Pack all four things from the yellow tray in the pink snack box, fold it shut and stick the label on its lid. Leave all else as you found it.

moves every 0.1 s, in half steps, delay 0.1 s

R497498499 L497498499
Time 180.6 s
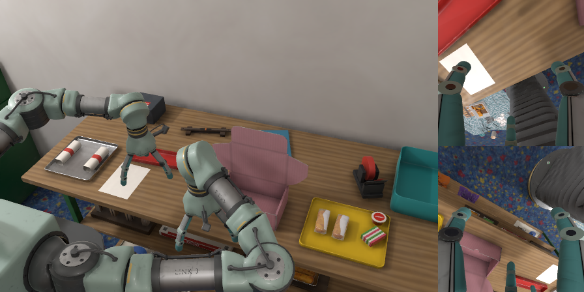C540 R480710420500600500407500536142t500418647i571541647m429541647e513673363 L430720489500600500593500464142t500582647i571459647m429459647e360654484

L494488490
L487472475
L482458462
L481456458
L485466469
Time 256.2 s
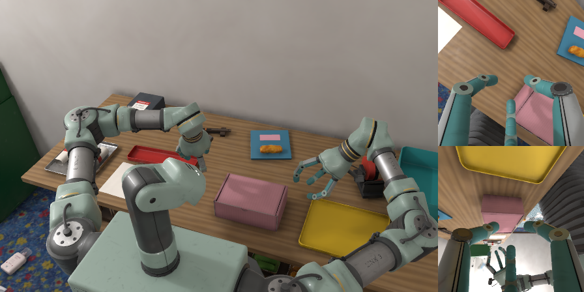C540 R552713460437578504449463423050t500468647i529517646m471517647e595685388 L472714494502593537566470569053t500535647i530483647m470483647e398661469

R502492436509470511500t500512500i490494500m511494500 L406500591526526504500t500496499i496502499m503502499
R501494461505482507500t500512500i490494500m511493500 L404502592526524504500t500493499i492505498m508505498
R500496480t500506500i490495500m505497500 L403502590526526506500t500499500i499501500m501501500
Rt500504500i495497500m505497500 L403502590526526506500t500496499i495503499m505503499
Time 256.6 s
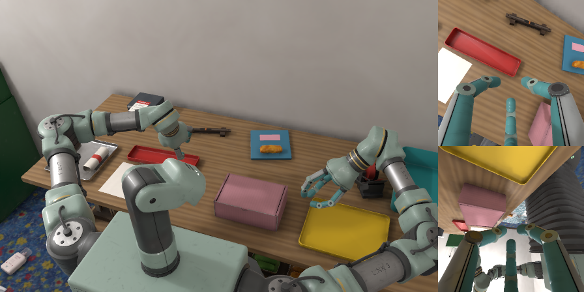C540 R552712447431572495469465411021t500483647i518510647m484510647e599685381 L456714511507586550577463553042t500529646i525486646m475485646e382664464

Rt500502499i498499499m503499499 L403500590526526506500t500502501i503498502m497498502
R499498498500500500500t500506498i496497497m507496497 L403500590526524504500i502499501m498499501
Rt500501500i498499500m501499500 L405500589526526504500
L405500589524526505500
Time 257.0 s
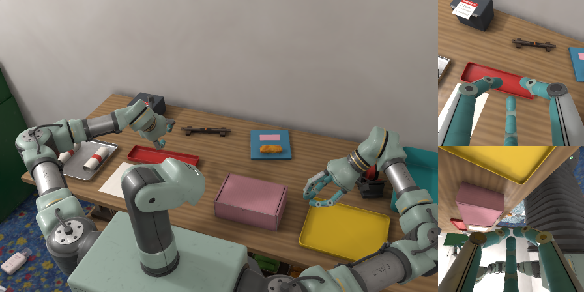C540 R552712446431572494471465411006t500490646i511506646m490506646e599685381 L437715530513577563586459532038t500527646i523487646m477487646e368669457

L406500591526526506500
L408500590526524506500
Rt500499500 L412502584524524505500
L427498569521520504500
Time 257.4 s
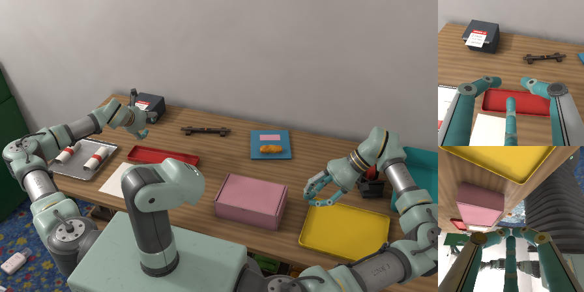C540 R552712446431572494471465411005t500490647i509505647m490505647e599685381 L421715547521567571591459512040t500528647i524486647m476486646e361674453

L445496551516516502500
L470496527
hold
L500498500503500501500
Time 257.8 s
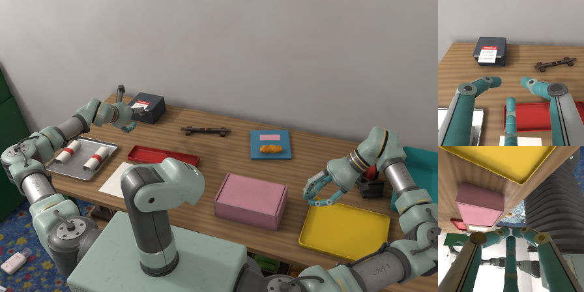C540 R552712446431572494471465411006t500489647i509505647m490505647e599685381 L410715558528561575592460498040t500528647i524486647m476486646e360676452

hold
hold
hold
hold
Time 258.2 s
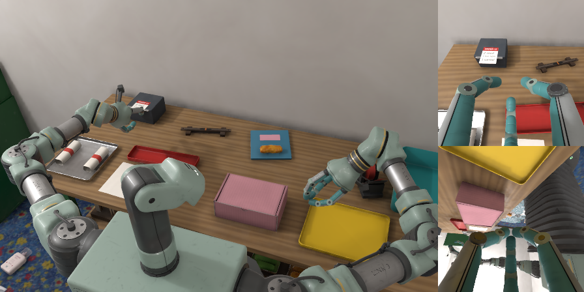C540 R552712446431572494471465411006t500489647i509505647m490505647e599685381 L410715558528560575592461498040t500528647i524486647m476486646e360676452

hold
L502494495
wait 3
B501501500
B506507500
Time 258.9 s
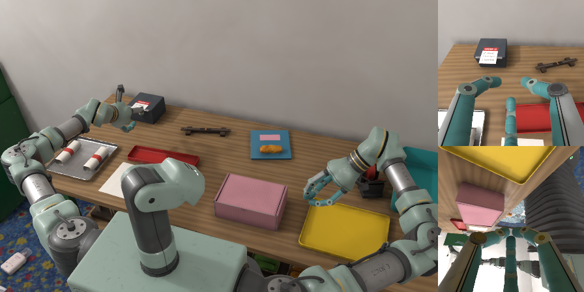C540 R552712446431572494471465411006t500489647i509505647m490505647e599685381 L410715558528560575592461498040t500528647i524486647m476486646e360676451

R501500497 B515519500
R498500501 B525532499
B532541499
B536544500
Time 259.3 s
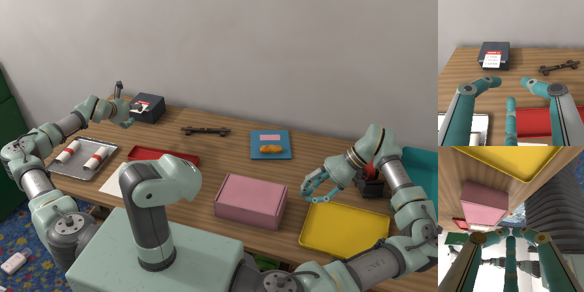C540 R550712452430572495471466411006t500489647i509505647m490505647e595685388 L408713564527559576592461497040t500528647i524486647m476486646e356676459

B534542500
B528535500
B518523499
hold
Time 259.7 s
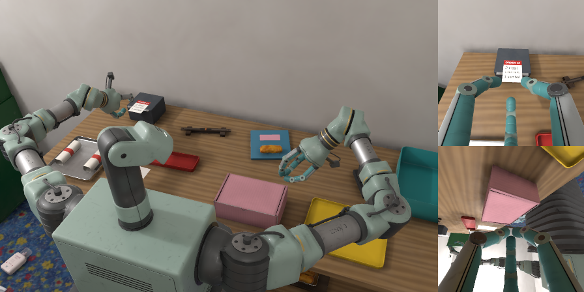C540 R538712471431572494471465411006t500489647i509505647m490505647e584685405 L396717583528560575592460498040t500528647i524486647m476486646e345676477

hold
hold
hold
hold
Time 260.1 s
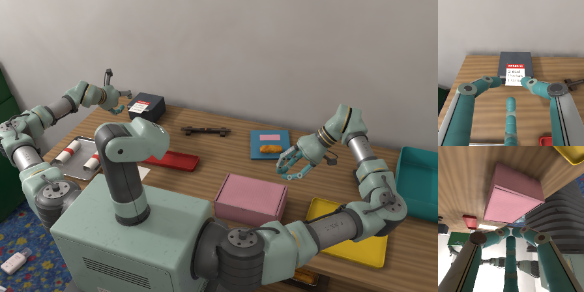C540 R537712472431572495471466411006t500489647i509505647m490505647e583685407 L395714585528560575592461497040t500528647i524486647m476486646e343676479

hold
hold
hold
hold
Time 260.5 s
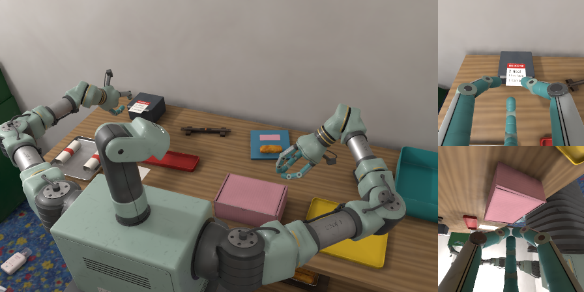C540 R536712474431572494471465411006t500489647i509505647m490505647e583685408 L394716586528560575592460498040t500528647i524486647m476486646e344676479

hold
hold
hold
L505514502
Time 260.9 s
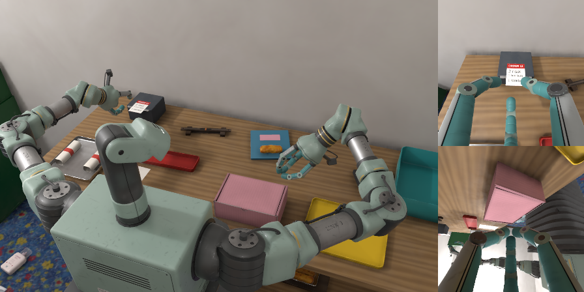C540 R537712473431572495471465411006t500489647i509505647m490505647e583685408 L395715586528560575592461497040t500528647i524486647m476486646e344676479

L511534506500502500500
L517556510500504500500
L520566516500506500500
L520566518500506500500
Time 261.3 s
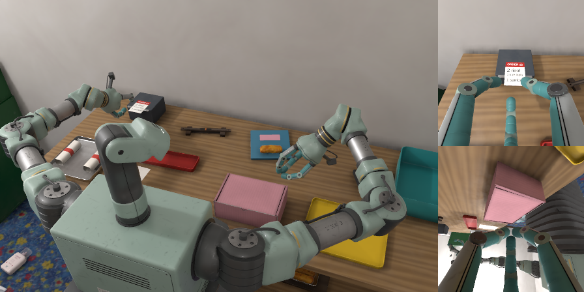C540 R536712473431572494471465411006t500489647i509505647m490505647e583685408 L396719587528560575592460497040t500528647i524486647m476486646e346678481

L519558520
L517540521499502498500
L516522524
L515510526
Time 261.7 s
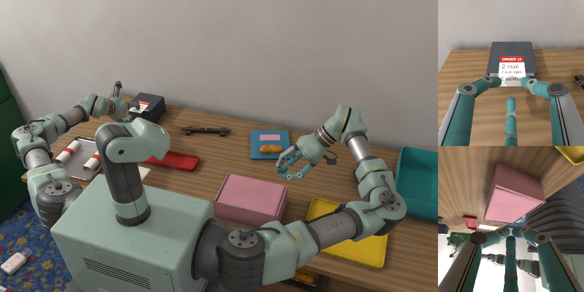C540 R537712474431572494471465411006t500489647i509505647m490505647e583685408 L399731591531560574592460494040t500528647i524486647m476486646e352684484

L513504525
L509500516
L505498507
hold
